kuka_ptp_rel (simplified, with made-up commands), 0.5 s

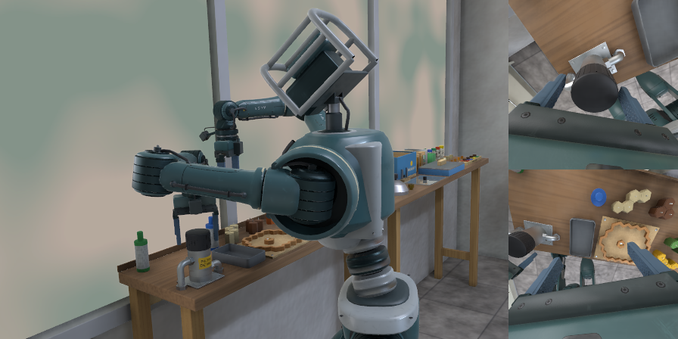R joints 142 56 -125 113 -62 89 -131, 388 -263 1118, 0 0 -100, 0 -100 0, 110. L joints 99 8 -96 92 -81 84 -160, 410 -45 996, 0 -1 -100, -89 -45 1, 89. Torso joints 406. Base. Camera -115 1104 1379, 29 -94 -16, -96 -29 -5

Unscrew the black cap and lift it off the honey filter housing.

L: PTP_REL {A1 -0.43, A2 -0.26, A3 -0.32, A4 -0.14, A5 -0.41, A6 -0.36, A7 0.09}
L: GRIP(59.0)
